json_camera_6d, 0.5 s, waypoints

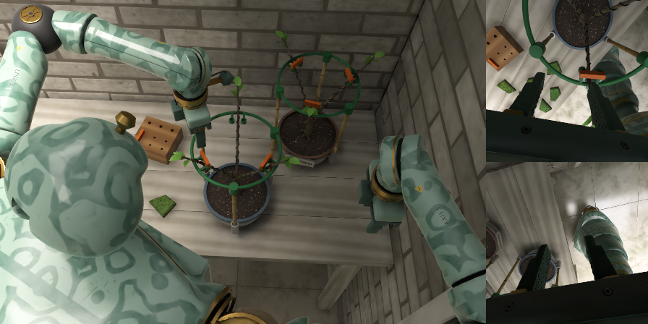R 251 104 873, 0 51 86, -4 86 -51, 46. L -106 -70 1023, -1 51 86, 33 81 -48, 58. Base. Camera 1218, 0 -51 -86
{"right": {"position": [0.251, 0.104, 0.873], "rotation": [0.999, 0.039, -0.018, -0.042, 0.857, -0.514], "gripper": 0.046}, "left": {"position": [-0.106, -0.070, 1.023], "rotation": [0.943, -0.283, 0.176, 0.334, 0.810, -0.482], "gripper": 0.058}, "base": [0.000, 0.000, 0.000]}

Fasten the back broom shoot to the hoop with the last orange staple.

{"right": {"position": [0.251, 0.104, 0.873], "rotation": [0.999, 0.038, -0.018, -0.042, 0.857, -0.514], "gripper": 0.046}, "left": {"position": [-0.201, -0.114, 1.128], "rotation": [0.998, -0.055, 0.034, 0.065, 0.855, -0.515], "gripper": 0.061}, "base": [0.000, 0.000, 0.000]}
